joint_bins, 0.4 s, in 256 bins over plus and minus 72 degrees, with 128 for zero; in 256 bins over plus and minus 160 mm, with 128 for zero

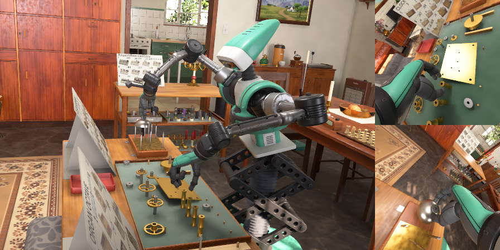R joints 143 19 -131 93 102 -94 140, 560 -165 133, 0 -1 -100, 13 -99 0, 31, tips 14 24 124, 24 69 126, 7 70 126, -10 41 62, -22 39 55. L joints 65 110 -62 97 134 -53 -60, 433 517 89, 1 0 -100, -82 58 -1, 31, tips 15 -24 124, 23 -70 125, 6 -70 125, -10 -40 66, -21 -39 60. Torso joints 131. Base. Camera 594 1579 595, -14 -95 -27, -99 12 8

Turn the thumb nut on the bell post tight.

125 162 139 160 84 153 70 81 128 128 128 128 128 128 128 128 127 128 128 130 128 128 130 128 128 127 128 128 128 128 83 128 128 128 128 128 128 128 128 128 128 128 128 128 128 128 129 128 128 128
